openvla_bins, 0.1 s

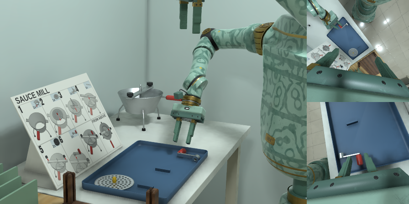R 99 130 1691, -24 94 -25, -90 -12 41, 37. L 103 -215 1396, -1 97 25, 23 25 -94, 110. Base. Camera 612, 1 -97 -25

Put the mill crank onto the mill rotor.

128 136 130 128 128 128 86 128 128 128 128 128 128 255 128 128 128
